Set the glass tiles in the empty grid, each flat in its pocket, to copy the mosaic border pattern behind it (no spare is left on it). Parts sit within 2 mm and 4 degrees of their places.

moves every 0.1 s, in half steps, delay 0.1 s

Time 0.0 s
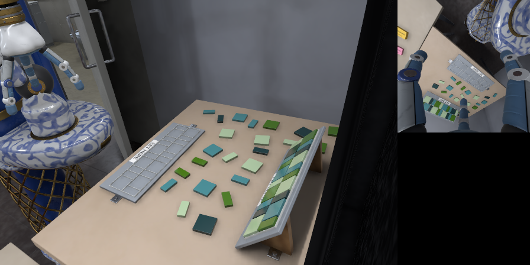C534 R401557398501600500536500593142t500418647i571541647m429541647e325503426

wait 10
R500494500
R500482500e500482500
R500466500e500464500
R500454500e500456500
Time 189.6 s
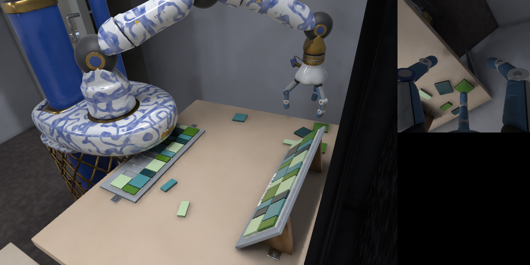C534 R573616455500600506598501481098t500438646i547527647m452528647e498524458

R508498478500510500500t500509500i490494494m510494496
R508500474499510502500t500509500i491495491m510494491
R509502472497512501500t500508500i495497494m504498496
R511504474497512501500t500510496i498499497m503498495
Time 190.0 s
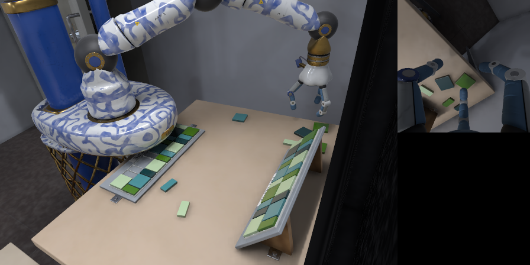C534 R575615450501600505597501475071t500449647i534519641m465520643e499525456

R511504474498512499500t500511491
R509508472498512499500t500503500i496498498m505497496
R509508477498510499500t500501500i500500499m501500499
R506510480497508501500t500503497
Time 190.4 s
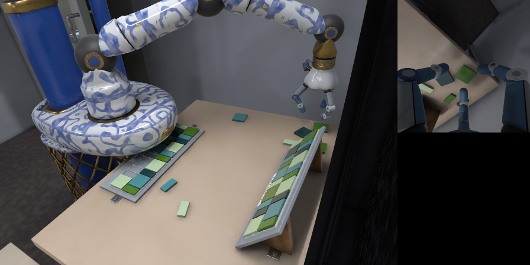C534 R577616444501600503594500466058t500461641i531518638m469518638e500529453

R507512483497508501500t500505497i498499500m503499500
R506514485500506500500t500501497i501500500m499501500
R505514489500504500500t500500498
R503514492500504500500
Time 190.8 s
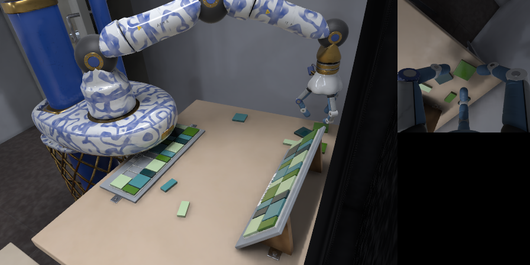C534 R579619441501600502592500460054t500464640i530517637m471517637e502532451

R502510494i501501501
R501510496
R501510498500502500500
R501508498
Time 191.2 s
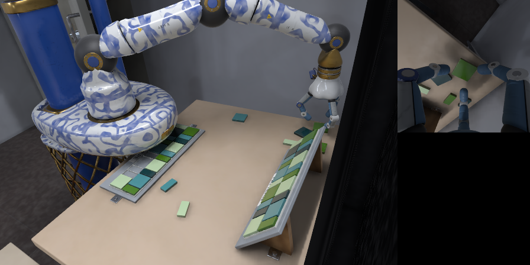C534 R579621439501600502591500459057t500464638i532518638m469519638e502534450

hold
R500502500
hold
R500504500
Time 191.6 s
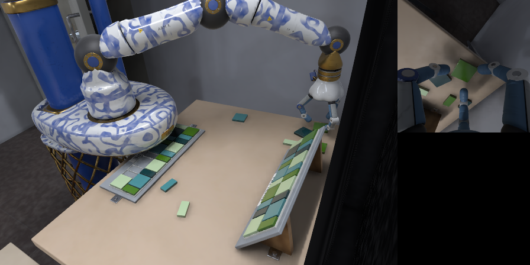C534 R579623439501600502591500458057t500463638i532518638m468519638e502536450

hold
hold
hold
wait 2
R500508500
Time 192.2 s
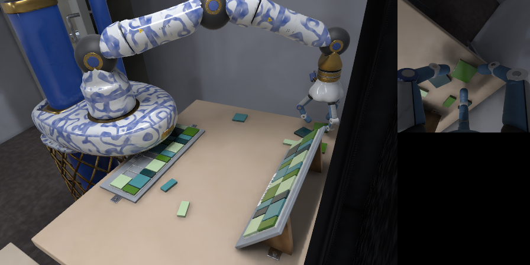C534 R579623439501600502591500458057t500463638i532518638m468519638e502536450

R499516502
R499520502
R500518500
R500512500
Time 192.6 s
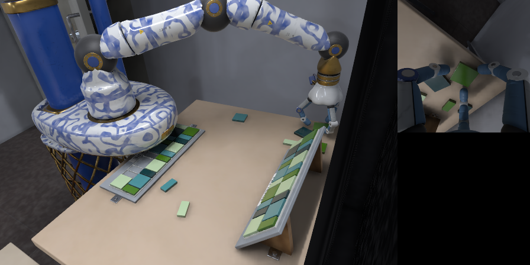C534 R579627439501600502591500458057t500463638i532518638m468519638e503537450

hold
hold
hold
R501504498t500502498i497499497m503498497
R501506498t500509495i493496495m507495495
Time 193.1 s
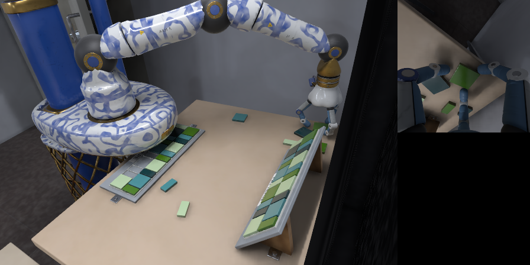C534 R579628439501600502591500458057t500463638i532518638m468519638e503538450

Rt500512495i490494495m510494496
Rt500509497i498498499m503498499
Rt500500501i500501500m500501500
Rt500495503i496499498m504499498
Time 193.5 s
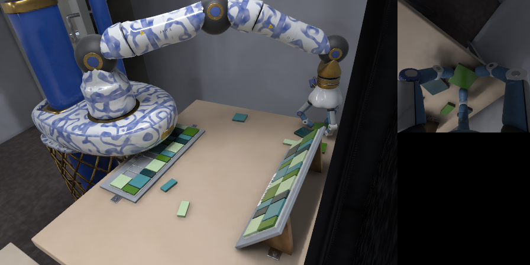C534 R580628439501600502591500458045t500472634i528516635m472515635e503539449

Rt500498501i492496496m508496496
Rt500502500i491495496m509495496
hold
Rm508498497
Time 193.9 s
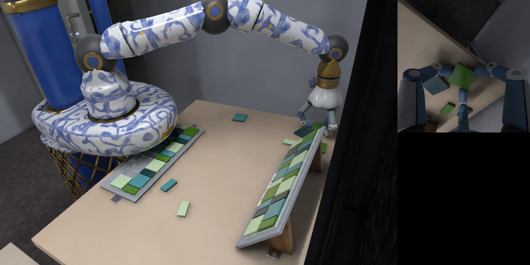C534 R580628439501600502591500458046t500469636i528514634m473513634e503539449

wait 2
R498490499
R492478497i491498497
R478462492
R461452486
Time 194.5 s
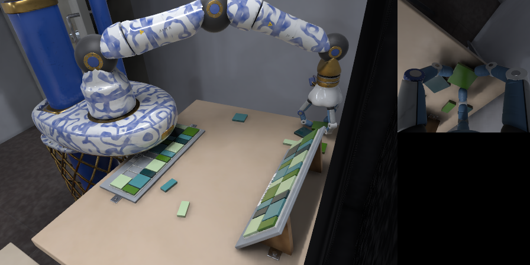C534 R579626439501600502591500458046t500470636i528514634m473514634e503536450

R436448473499502502500e467408516
R415452465499504502500e457400514
R397458458501504503500e449398504
R386466453501504503500e446406494
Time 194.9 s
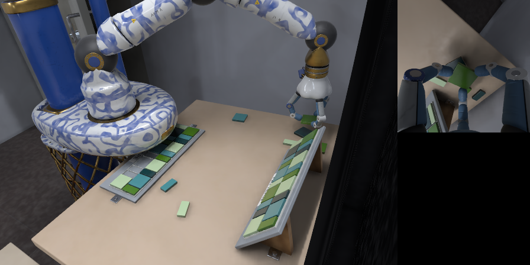C534 R567616434501600502590500457046t500470636i528514634m473514634e496517452

R385474452501504503500m509498497e445418489
R382480453501504506500e446428483
R382484453501504506500e449438479
R382488450499504504500
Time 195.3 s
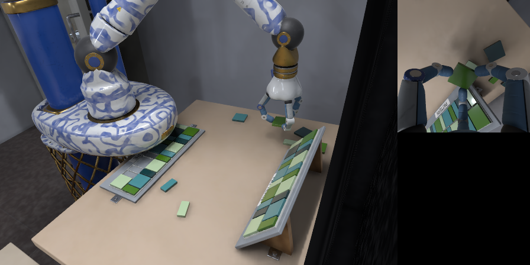C534 R542611424501600503589501454046t500470636i528514634m473514634e484499450

R382492450499504504500
R380496452502504504500
R380500452502504504500m509499497
R382502450499504504500i491498497
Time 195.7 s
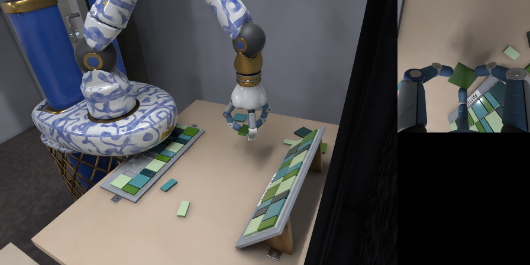C534 R517609414499600503588502452046t500470636i528514634m473514634e472487444

R383506451499504504500
R383510451499504504500t500502499
R393514455501504503500
R404518460501504503500e485496465
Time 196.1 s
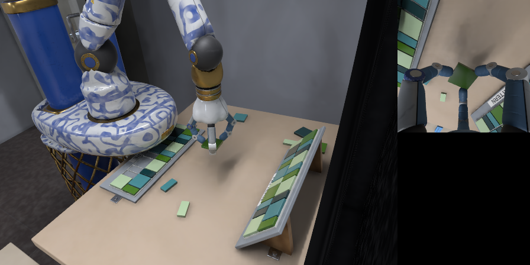C534 R492610403498600504586504449046t500470636i528514634m473514634e462481436

R423524467
R442526475499502504500
R463524484
R480520494i490499497
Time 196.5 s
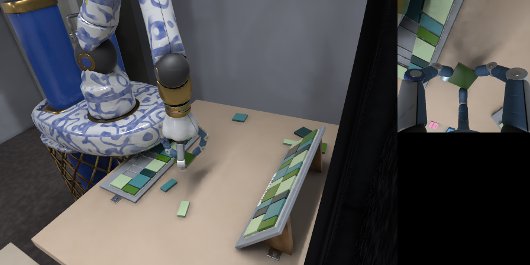C534 R474615396497600504585505448046t500470636i528514634m473514634e460481428

R492512497
hold
R500500500m509498496
hold
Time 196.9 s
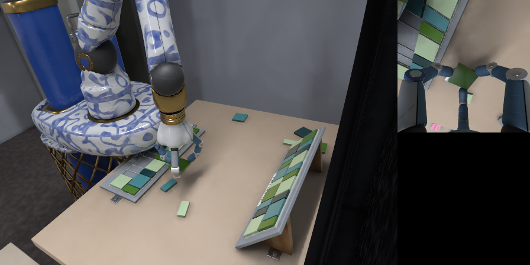C534 R472618395496600504585505448046t500470636i528515634m473514634e461482425

B499500500
B491499500
B476499500
B461498500
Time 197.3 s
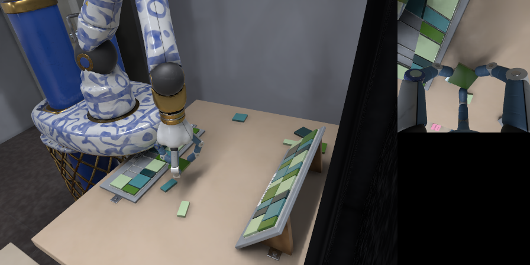C534 R471618395496600504585506447046t500470636i528515634m473514634e460482426

B451497500
B447497500
B450497499
B459498499
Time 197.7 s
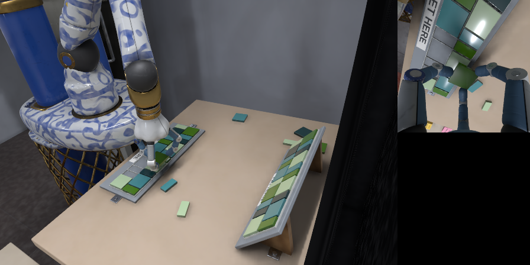C534 R454618405496600504585505447046t500470636i528515634m473514634e444482435

B473498500
B489499500
Rm510499496
hold
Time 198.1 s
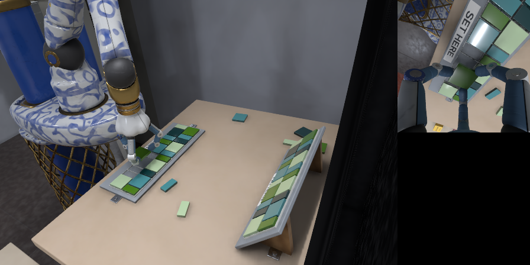C534 R442618411496600504585505447046t500470636i528515634m473514634e432482441

Ri490498496
hold
hold
R503498502
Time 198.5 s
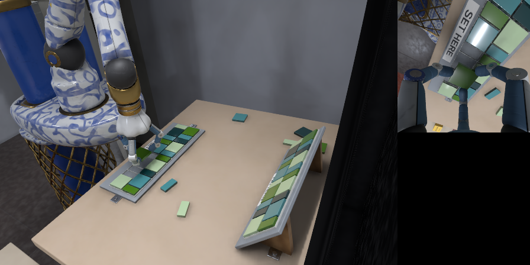C534 R443618411496600504585505447046t500470636i528515634m473515634e433482441

R505500503
R503514507t500501500
R500528507498500499500
R498526506
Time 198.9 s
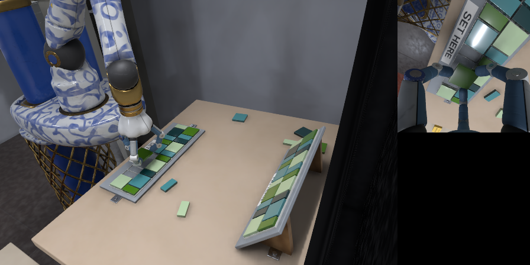C534 R443620412496600504585505447046t500470636i528515634m473515634e434483441

R497518505
R498510503
hold
hold
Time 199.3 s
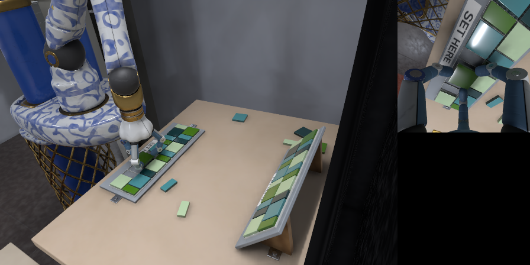C534 R443624413497600503585505447046t500470636i528515634m473515634e436485437

R500500500
hold
hold
Ri489498496
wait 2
R497502501
R496506502502498501500
R496510502
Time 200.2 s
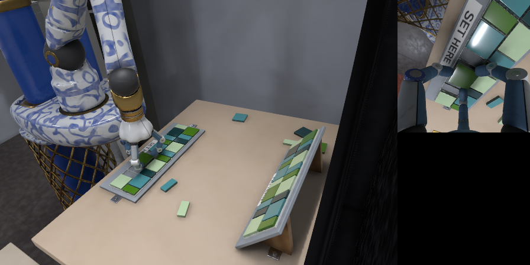C534 R443624413497600503585505447046t500470636i528515634m473515634e436485437

R499510502
R500506500
R500504500
hold
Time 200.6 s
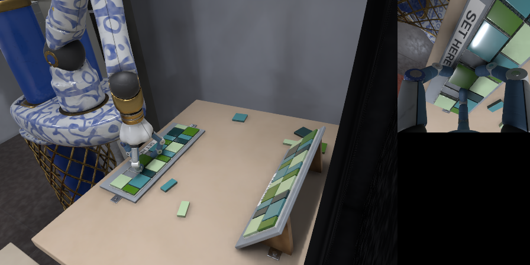C534 R442626413496600504585505448046t500470636i528515634m473515634e437486435

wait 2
Rt500501499i494499498m505499498
Rt500501500i499500500m501500500
Rt500499500i501500501m499500501
Rt500498500i502501503m499501503
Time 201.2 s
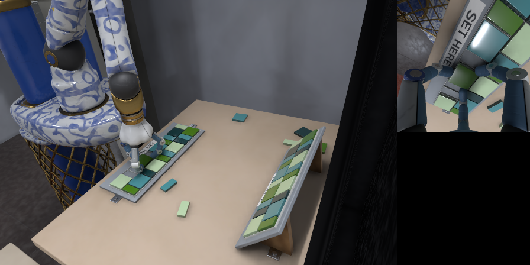C534 R442626413496600504585505448046t500470636i528515634m472515634e437487435

Rt500497500i502501504m498501504
Rt500497500i502502504
Ri503502504
R500504500500500500500i504502504m499501501
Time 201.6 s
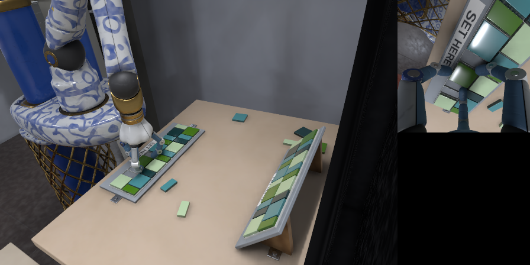C534 R442626413496600504585505448050t500467636i529515637m470516638e436486435

R500504500i505503504
hold
R500502500t500499501i506503505
R500500500i507504505m499502501
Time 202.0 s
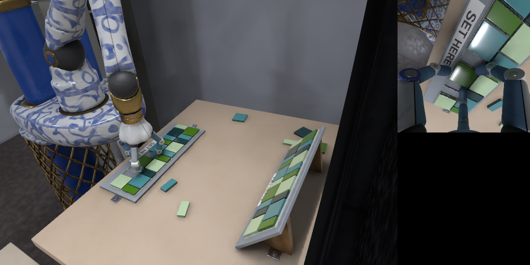C534 R442626413497600504585505448051t500466636i529515638m470516638e436486435

R500498500m500501500
R499496502i507505503m501499498
R501496503t500500498i502502499m502498496
Rm502498496
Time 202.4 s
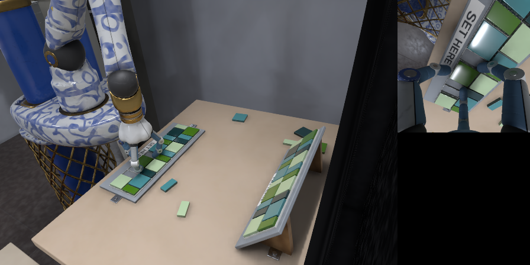C534 R442625413497600504585505448055t500465637i534518642m470517638e435485435

Ri499500498
Ri498499499m501500499
Rt500502499i498499499
Rt500498501i498499498m500501500
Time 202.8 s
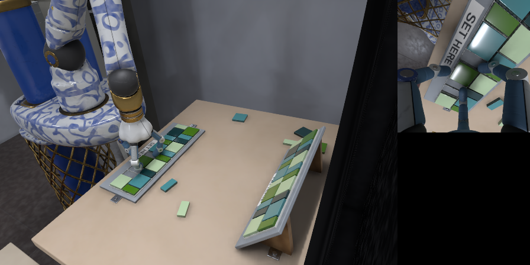C534 R442625413496600504585505448053t500466635i533518640m472515635e436485436

R501496498500498500500t500499501i497499497m499501500
R503486495501494498500i497499496m499501500
R507478490501486498500t500501499i498500496m499501500
R514474480499470497500t500502499
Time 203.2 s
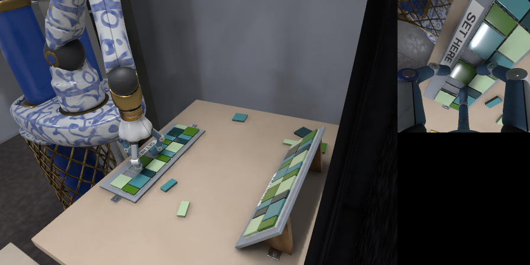C534 R443623413497600504587505451052t500465636i529516636m472516635e435485437

R524476468499452497500
R532480457501436496500
R538486448501424496500
R540494442501416496500
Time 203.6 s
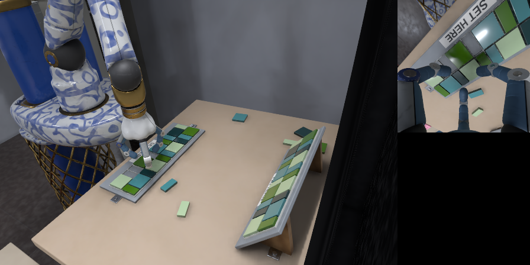C534 R448618405498600503599502488051t500467635i529517634m471516635e432483437

R541500441501412496500e506516463
R540506445499418494500
R536512452499426494500
R528518459498440496500
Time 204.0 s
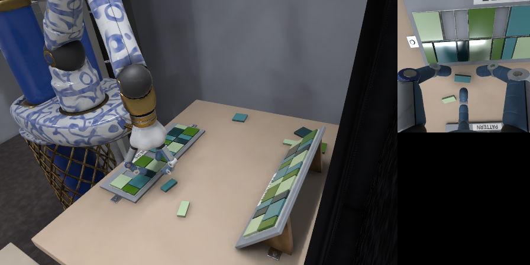C534 R457618393500600502588500548051t500467635i529517634m471516635e432486429

R522522469498452496500
R515522481499470497500
R508518491498484499500
R502512497
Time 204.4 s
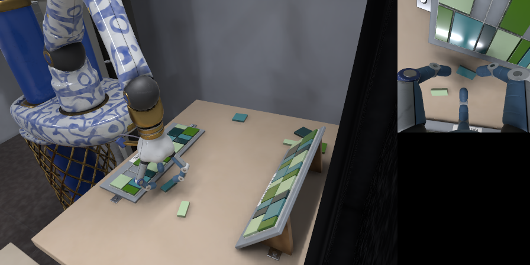C534 R461622387501600501569499573051t500467635i529517634m471516635e434491421

R500506500
hold
R500500500
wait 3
R501508498t500503498i496498499m503499498
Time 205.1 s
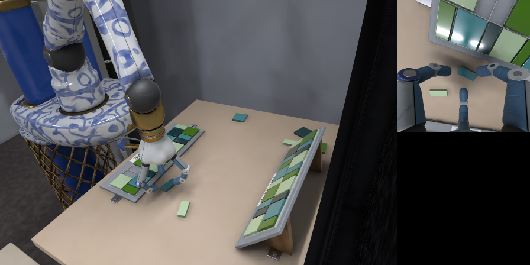C534 R461624386501600500568499574051t500467635i529517634m471516635e434492420

R502518497t500504498i495497499m504498498
R502522497
R501520498t500502499i497498499m503498499
R500512500
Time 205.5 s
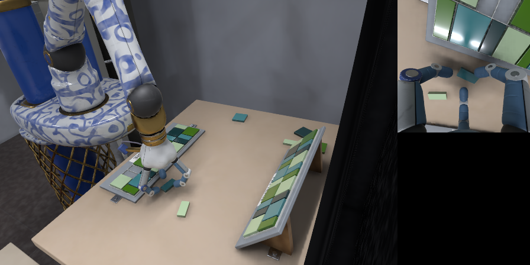C534 R462627386501600500568499574043t500470633i525515633m474515633e436494418

Rt500501500
Rt500501500
Rt500502500
Rt500503500i498499500m502499500
R498500499t500508500i493496500m507496500
